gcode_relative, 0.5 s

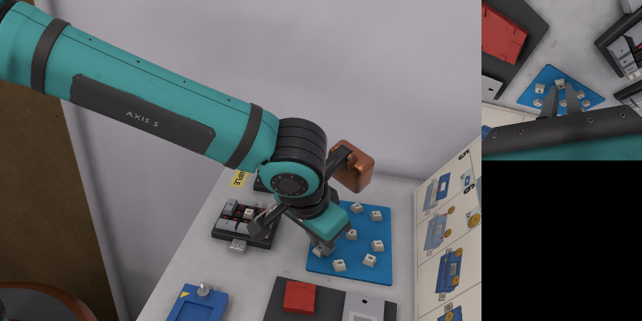R 733 47 25, 28 24 -93, -65 76 0, 15. Camera 623 -497 566, -4 82 -57, 100 3 -1

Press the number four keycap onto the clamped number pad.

G91 G1 X-0.1 Y-0.1 Z28.7 A0.0 B0.0 C0.0 S11.9
